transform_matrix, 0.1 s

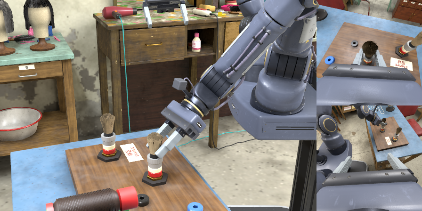R 396 -16 332, -20 75 -63, 97 23 -4, 110. L 426 444 117, 67 39 -63, 50 -86 0, 34. Base. Camera 407 1296 587, 1 -92 -39, -100 -1 0
right matrix: -0.115 0.972 -0.204 0.396 0.620 0.231 0.750 -0.016 0.776 -0.040 -0.629 0.332; gripper: 0.110
left matrix: 0.542 0.505 0.672 0.426 0.316 -0.863 0.394 0.444 0.779 -0.001 -0.627 0.117; gripper: 0.034
base: 0.000 0.000 0.000

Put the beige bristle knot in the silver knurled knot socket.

right matrix: -0.115 0.972 -0.204 0.396 0.619 0.231 0.751 -0.016 0.777 -0.040 -0.628 0.332
left matrix: 0.542 0.504 0.672 0.426 0.318 -0.864 0.392 0.444 0.778 0.001 -0.628 0.117; gripper: 0.051
